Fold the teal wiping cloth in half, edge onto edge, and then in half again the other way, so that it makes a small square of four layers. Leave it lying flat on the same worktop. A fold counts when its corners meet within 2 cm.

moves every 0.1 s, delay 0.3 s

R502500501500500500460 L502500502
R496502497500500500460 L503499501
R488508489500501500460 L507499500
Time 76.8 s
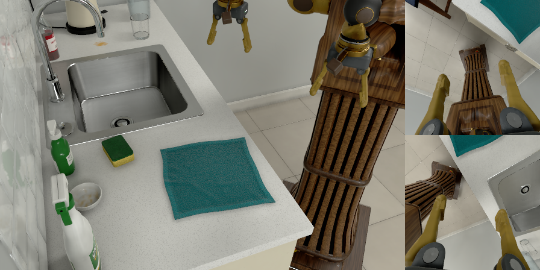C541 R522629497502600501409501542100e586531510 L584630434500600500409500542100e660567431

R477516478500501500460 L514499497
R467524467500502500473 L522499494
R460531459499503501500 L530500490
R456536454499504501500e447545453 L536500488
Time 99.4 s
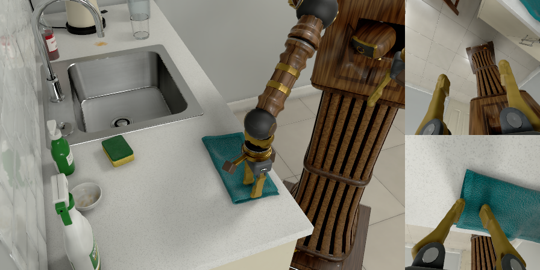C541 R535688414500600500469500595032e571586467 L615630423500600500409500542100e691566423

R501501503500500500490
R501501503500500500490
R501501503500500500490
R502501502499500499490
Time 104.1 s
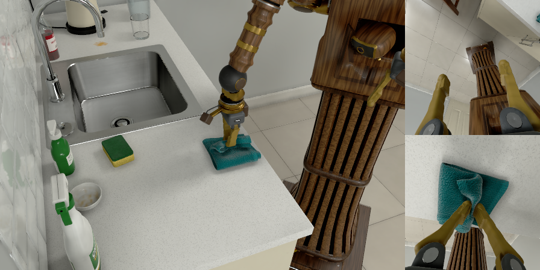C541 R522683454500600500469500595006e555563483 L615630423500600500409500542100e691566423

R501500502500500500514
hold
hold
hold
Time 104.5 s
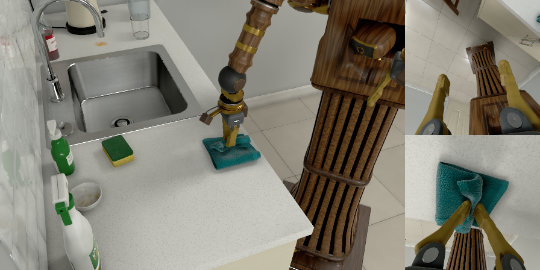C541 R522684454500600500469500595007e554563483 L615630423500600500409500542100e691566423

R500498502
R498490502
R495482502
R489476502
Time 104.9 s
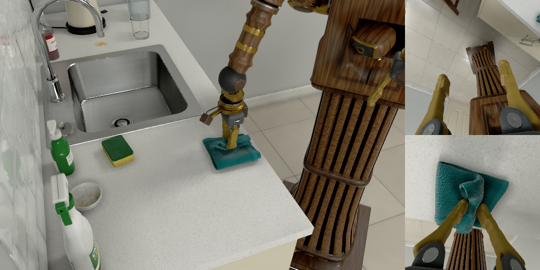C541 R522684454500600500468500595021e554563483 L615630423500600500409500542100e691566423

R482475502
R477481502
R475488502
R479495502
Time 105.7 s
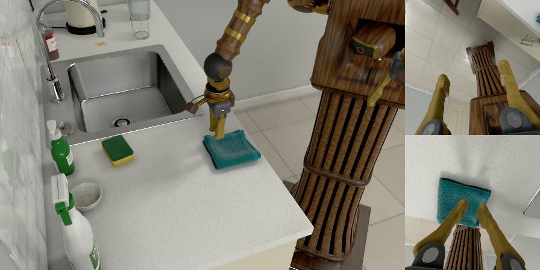C541 R511675455501600500468500595021e552560486 L615630423500600500409500542100e691566423

hold
R501499502
hold
R501504502499500501509
R501512502
R501519502
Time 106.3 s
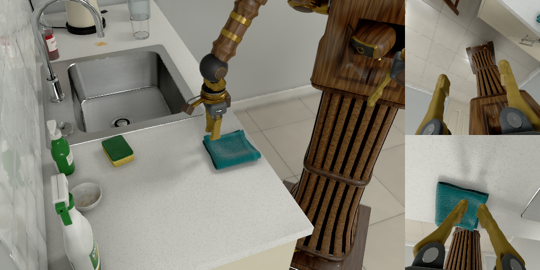C541 R510676455500600500468500595021e551561486 L615630423500600500409500542100e691566423

R500521502500501500500
R500519502
R500517502
R501514502
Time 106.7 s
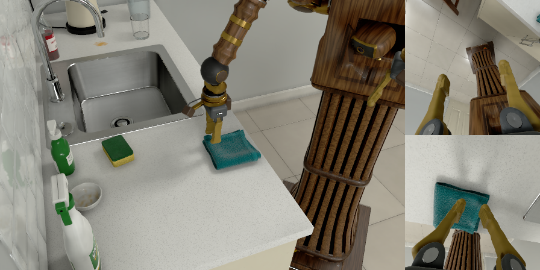C541 R510680455500600500468500595030e549564485 L615630423500600500409500542100e691566423

R501511502
R501507501
hold
hold
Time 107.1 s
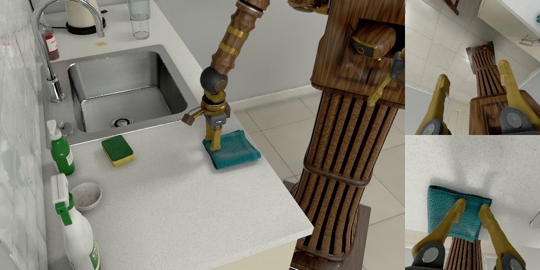C541 R510685455500600500469500595030e548567484 L615630423500600500409500542100e691566423

hold
R501487503
R502471504
R505451508
R509437512
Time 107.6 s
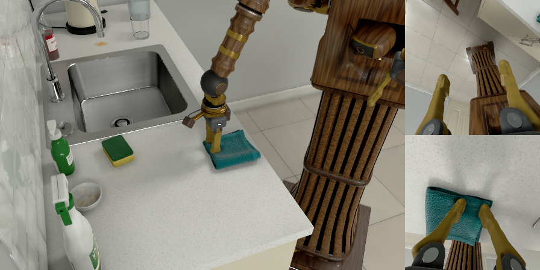C541 R510687454500600500469500595029e547568484 L615630423500600500409500542100e691566423

R515430520e530462514 L501499503
R521431527
R526437532
R528446534
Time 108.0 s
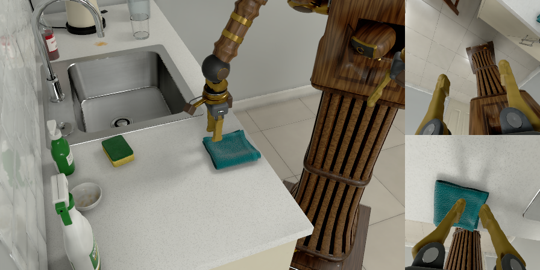C541 R512671457500600499469500595030e555554490 L615630423500600500409500542100e691566423

R526458532
R521470528
R514482519
hold
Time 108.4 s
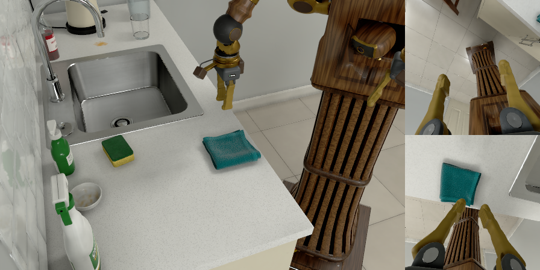C541 R519653465499600499469501595030e565541499 L615630423500600500409500542100e691566423

hold
hold
hold
hold
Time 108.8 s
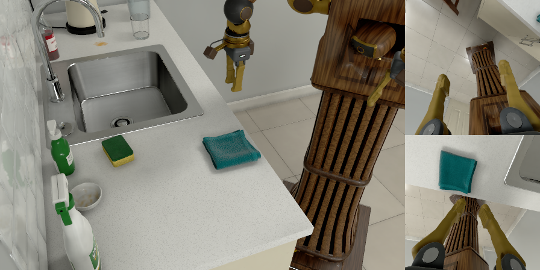C541 R525645472500600499469500595030e572535505 L615630423500600500409500542100e691566423

hold
hold
hold
hold
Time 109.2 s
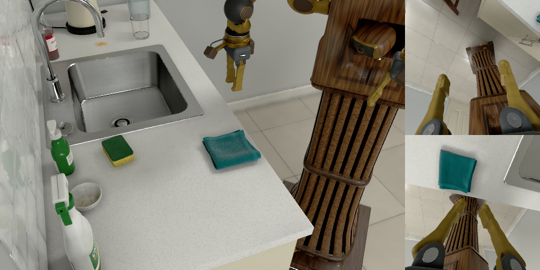C541 R525645472500600500469500595030e572535505 L615630423500600500409500542100e691566423

hold
hold
hold
hold
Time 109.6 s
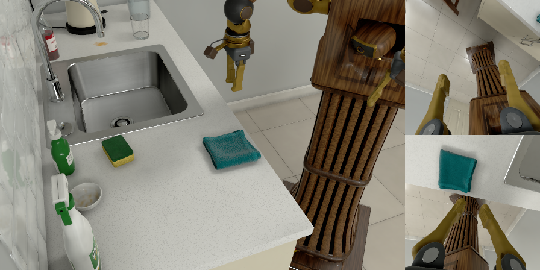C541 R525645472500600500469500595030e572535505 L615630423500600500409500542100e691566423

done
